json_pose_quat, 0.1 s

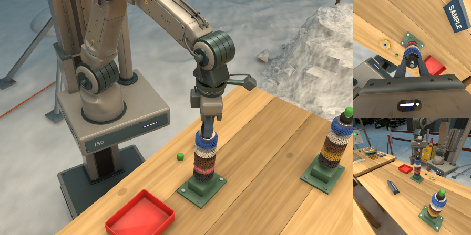R 529 131 243, -1 1 -100, 88 -47 -1, 30. Camera 1070 -262 869, -65 37 -67, 49 87 0
{"arm": {"position": [0.529, 0.131, 0.243], "rotation": [0.004, -0.858, -0.514, 0.002], "gripper": 0.030}}

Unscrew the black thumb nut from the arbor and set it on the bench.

{"arm": {"position": [0.530, 0.131, 0.244], "rotation": [0.003, -0.686, -0.728, 0.000], "gripper": 0.001}}
